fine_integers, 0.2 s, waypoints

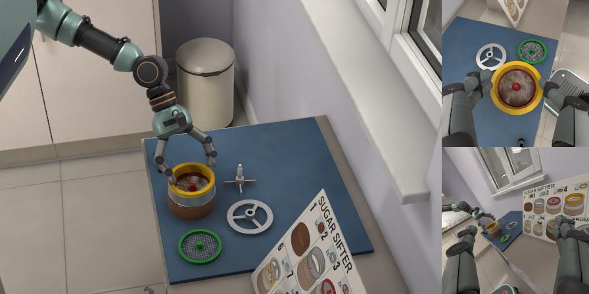R 451 -189 245, 34 94 -7, 88 -34 -34, 126, tips 0 -75 146, 12 74 147, -12 74 147. L 352 290 123, 46 -45 -77, -77 -64 -9, 78, tips 0 48 146, 12 -47 147, -12 -47 147. Camera 648 -853 1266, -14 72 -67, 98 19 0
45061,-18933,24506,-16167,-7572,-11748,12610,0,-7487,14559,1152,7361,14675,-1151,7361,14675,35172,29008,12255,24857,-12138,9559,7835,0,4841,14561,1152,-4721,14668,-1152,-4689,14687

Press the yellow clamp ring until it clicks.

45031,-18947,24591,-16159,-7578,-11758,12610,0,-7487,14560,1152,7360,14675,-1151,7360,14675,35137,28795,11120,24852,-12123,9549,7828,0,4872,14560,1152,-4769,14661,-1152,-4726,14686
